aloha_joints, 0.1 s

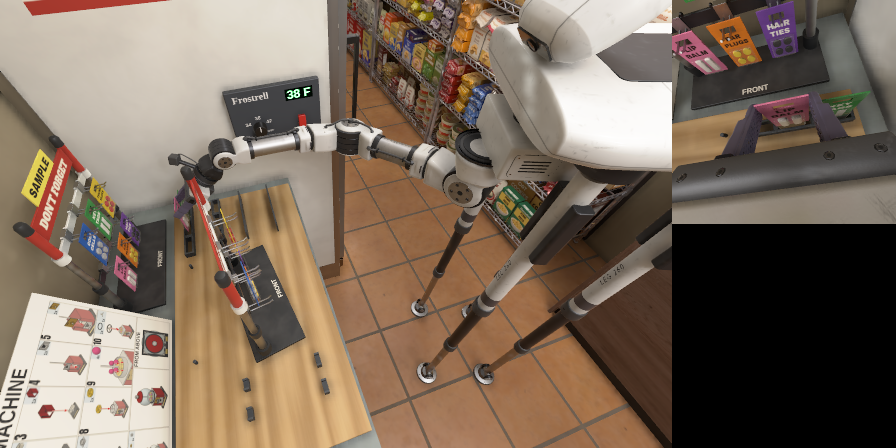R joints 38 86 -83 65 79 -46 6, 1037 4 1011, 70 29 -65, 39 -92 0, 55. Torso joints 667. Base. Camera 529 583 1683, 5 -62 -78, -100 -6 -1
[0.660, 1.506, -1.442, 1.141, 1.379, -0.801, 0.103, 0.50, 0.667, 0.000, 0.000, 0.000]

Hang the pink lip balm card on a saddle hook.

[0.703, 1.562, -1.453, 1.229, 1.440, -0.884, 0.097, 0.48, 0.666, 0.000, 0.000, 0.000]
